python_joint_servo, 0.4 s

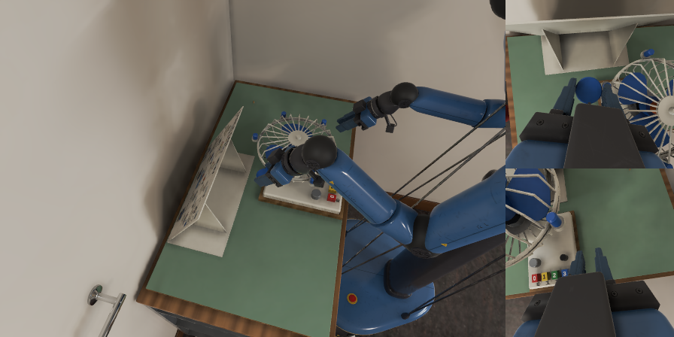R joints 1 -40 134 0 -55 0, 341 -219 1007, 65 -1 -76, -2 -100 0, 22. L joints -13 4 120 2 -89 -4, 540 103 1091, 54 -16 -82, -29 -96 -1, 49. Torso joints 826. Base. Camera 455 570 1806, 14 -55 -82, -97 -25 0
right.servo_j([0.009, -0.691, 2.347, -0.006, -0.955, 0.008])
right.gripper.move(0.022)
left.servo_j([-0.223, 0.067, 2.088, 0.037, -1.552, -0.064])
left.gripper.move(0.049)
torso.move(0.826)
base.move(0.000, 0.000, 0.000)

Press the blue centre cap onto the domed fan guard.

right.servo_j([0.010, -0.690, 2.347, -0.004, -0.955, 0.005])
left.servo_j([-0.489, 0.109, 2.143, -0.015, -1.653, 0.018])
left.gripper.move(0.039)
